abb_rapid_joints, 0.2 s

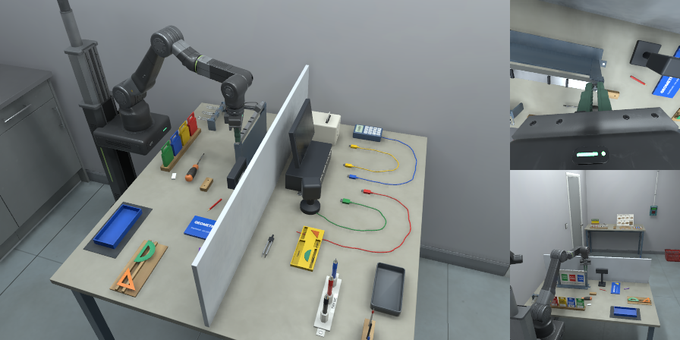R joints 11 52 44 0 84 152, 697 -184 212, 0 0 -100, 30 -95 0, 8. Torso joints 485. Base. Camera 1281 -1401 1162, -30 71 -64, 93 36 -4
MoveAbsJ [10.5,51.5,44.1,0.2,84.5,152.0], vmax, fine, tool0;
g_MoveTo 7.8;
Set_torso [485.0];
Set_base [0.0,0.0,0.0];

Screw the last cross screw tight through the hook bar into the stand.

MoveAbsJ [10.5,51.5,44.1,0.0,84.4,167.5], vmax, fine, tool0;
g_MoveTo 22.8;
Set_base [-0.1,0.1,0.0];
